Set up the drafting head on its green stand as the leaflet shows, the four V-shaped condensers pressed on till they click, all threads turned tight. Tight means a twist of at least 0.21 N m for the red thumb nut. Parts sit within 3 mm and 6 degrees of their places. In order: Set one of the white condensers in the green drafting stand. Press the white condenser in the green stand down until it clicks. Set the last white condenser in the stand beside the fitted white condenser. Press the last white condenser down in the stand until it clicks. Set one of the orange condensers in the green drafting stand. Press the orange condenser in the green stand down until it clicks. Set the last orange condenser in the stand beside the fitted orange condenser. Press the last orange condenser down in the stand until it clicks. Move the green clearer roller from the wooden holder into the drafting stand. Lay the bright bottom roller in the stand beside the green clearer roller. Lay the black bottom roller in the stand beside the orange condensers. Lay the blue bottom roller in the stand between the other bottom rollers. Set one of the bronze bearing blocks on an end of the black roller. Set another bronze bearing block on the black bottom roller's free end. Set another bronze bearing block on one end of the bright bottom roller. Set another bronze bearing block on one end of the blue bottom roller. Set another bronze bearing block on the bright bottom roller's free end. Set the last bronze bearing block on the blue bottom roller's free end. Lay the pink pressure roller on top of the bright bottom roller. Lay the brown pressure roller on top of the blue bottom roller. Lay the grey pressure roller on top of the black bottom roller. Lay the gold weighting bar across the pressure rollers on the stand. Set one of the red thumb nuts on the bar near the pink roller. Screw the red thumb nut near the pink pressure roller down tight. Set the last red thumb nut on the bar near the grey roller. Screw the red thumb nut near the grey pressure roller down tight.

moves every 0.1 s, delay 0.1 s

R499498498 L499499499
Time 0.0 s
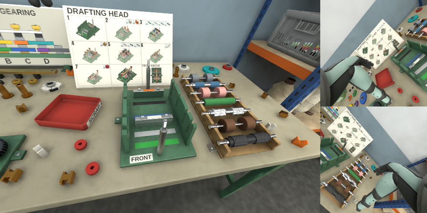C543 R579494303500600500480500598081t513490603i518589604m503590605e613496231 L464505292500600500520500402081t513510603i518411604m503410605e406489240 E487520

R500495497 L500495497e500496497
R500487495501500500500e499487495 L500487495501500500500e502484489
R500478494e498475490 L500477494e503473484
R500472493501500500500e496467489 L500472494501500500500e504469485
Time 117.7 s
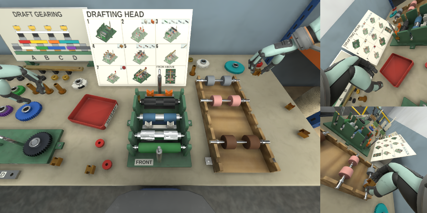C556 R582578343501600500404501527017t513524605i517553606m503554606e615563274 L413567307500600500457500410026t512480604i518442606m503441605e368525221 E500542

R442499483500493501500
R442499483500493501500
R442499484500492501500
R443499484499492501500e479510517
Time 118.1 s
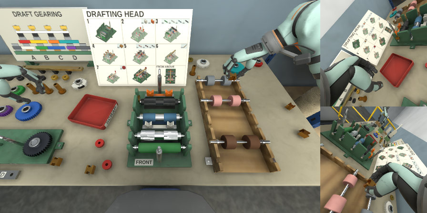C556 R557578336501600500401501517017t513524605i517553606m503554606e611567278 L413567307500600500457500410026t512480604i518442606m503441605e368525221 E500542

R443499484500493501500
R442499484500493501500
R443500484500493501500
R447501484500493501500
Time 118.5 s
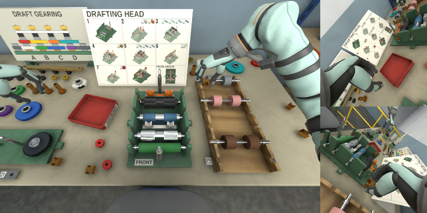C556 R532578330501600500400501506017t513524605i517553606m503554606e600569286 L413567307500600500457500410026t512480604i518442606m503441605e368525221 E500542

R460504488500495501500e475510512
R476507492500497501500
R489506496
hold
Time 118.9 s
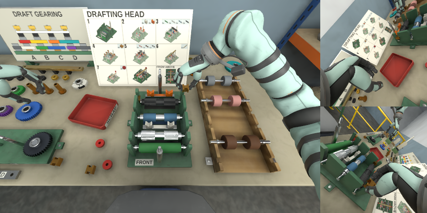C556 R520581326501600500400501501017t513524605i517553606m503554606e593572290 L414567307500600500457500410026t512480604i518442606m503441605e368525221 E500542

hold
hold
hold
Rt500512496
R501499499
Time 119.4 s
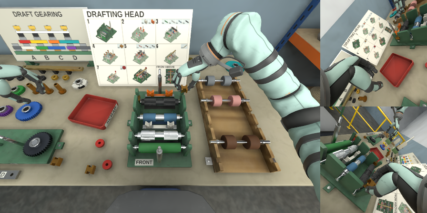C556 R520581326500600500400500501017t513524605i517553606m503554606e593572290 L414567307500600500457500410026t512480604i518442606m503441605e368525221 E500542

hold
hold
hold
R502501499500498502500
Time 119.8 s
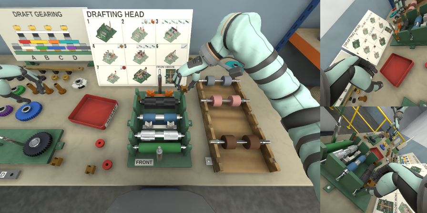C556 R520581326500600500400500501017t512525604i517553606m503554606e593572290 L413567307500600500457500410026t512480604i518442606m503441605e368525221 E500542

R502504498499496503500
R501505498
R501505499
R501506499
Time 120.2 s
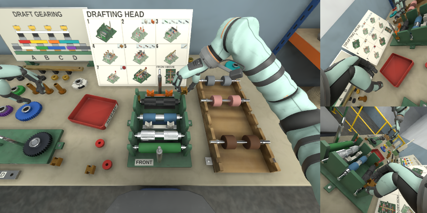C556 R520584326498600499400498497017t512525604i517553606m503554606e593575289 L413567307500600500457500410026t512480604i518442606m503441605e368525221 E500542

R501507499
R501510499500500499500
R501514499
R501516499501500499500
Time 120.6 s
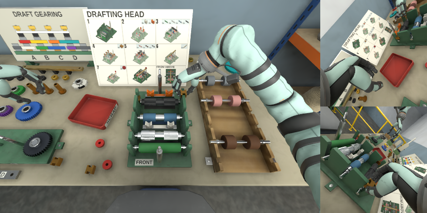C556 R520589326499600499400499497016t512525604i517553606m503554606e593578287 L414567307500600500457500410026t512480604i518442606m503441605e368525221 E500542

R502515499501500499500
R502512499500500499500
R501509499
R501505499500500501500t500511497i500491497m501495498
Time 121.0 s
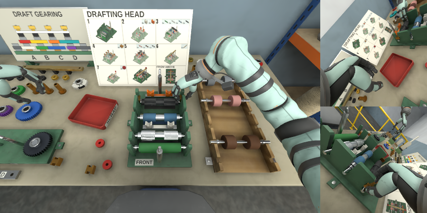C556 R520595326500600499400500497016t512525604i517554606m503554606e592581286 L414567307500600500457500410026t512480604i518442606m503441605e368525221 E500542

R501500499500500502500
hold
hold
Rt500506499i500496499m500498499 Lt500503500i500497499m500498500
Rt500501500i500501500m499500500
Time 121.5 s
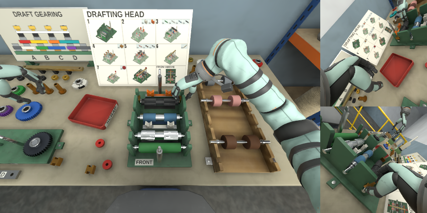C556 R520596326498600499400498498016t512524604i517553605m504554605e592582285 L414567307500600500457500410026t512480604i518442606m503441605e368525221 E500542

Rt500499500m500501500 Li500498500
Rt500499500i500502500m500502500
Rt500498500i500502500m500502500
Rt500497500i500503500m500503500
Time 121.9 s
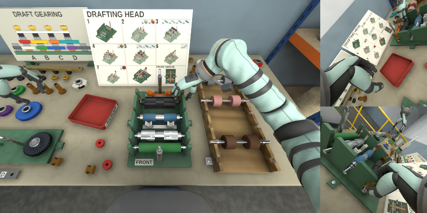C556 R520596326498600499400498497021t512522605i518556606m503556605e592582285 L414567307500600500457500410031t512482604i518439605m503439605e368525221 E500542

Rm500503500
Ri500502500
hold
hold
R501492499e497499502 L503495499500503500500
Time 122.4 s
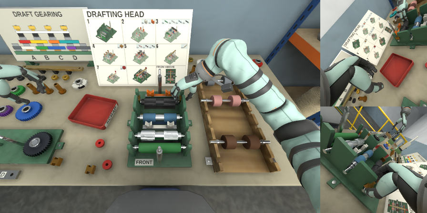C556 R520596326498600499400498497026t512520605i518558606m503559605e592582285 L414567307500600500457500410031t512482604i518439605m503439605e368525221 E500542

R501479499t501500500 L508490500500507500500e499501509
R501463499 L515489501500514500500
R502449499 L523493502500524500500
R511446496500505501500 L529497502500530500500
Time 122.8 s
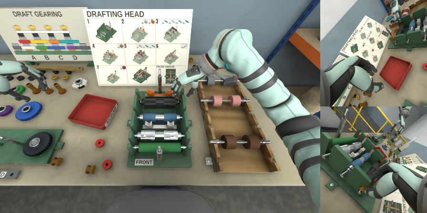C556 R520584326498600499400498497026t513520605i518558606m503559605e593572290 L418564307500600500443500418031t512482604i518439605m503439605e368524227 E500542

R527453491500513501500 L531499502500532499500
R542467486500521500500e539480479 L532499501500532499500
R553485482500526500500e546490464 L532499501500532500500
R558496481500528500500e549493453 L531500502500531500500
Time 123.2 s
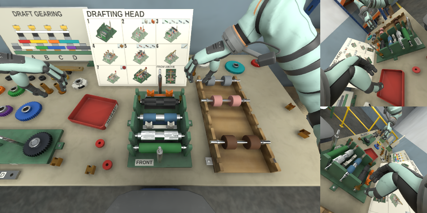C556 R534567322498600500402498521026t513520605i518559606m503559605e610563280 L432564308500600499411500455031t512482604i518439605m503439605e371519241 E500542

R559499481499529499500e547491446 L530503502500531500500
R559500481499530499500e541488441 L526505502500527499500
R559500481499530499500e534487438 L519504501500520499500
R558500481499529499500e526489439 L511502499501512500500
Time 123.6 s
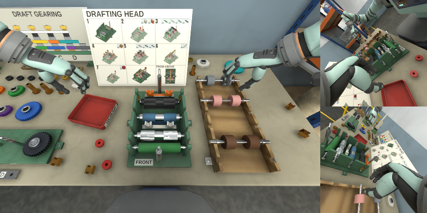C556 R559567314498600501421498562026t513520605i518559606m503559605e628558254 L443566310500600499400500496031t512482604i518439605m503439605e376516256 E500542

R557500481499529499500e517496444 L504500499501505500500
R550500483499525499500e510504455 L500499499
R539500487499520499500e505507469
R525500492499513498500
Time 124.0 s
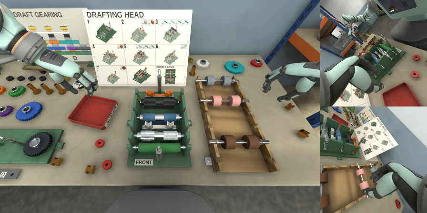C556 R581567307498600501451498587026t513520605i518559606m503559605e633559235 L445567310500600500400500504031t512482604i518439605m503439605e376516258 E500542

R511499496
hold
hold
hold
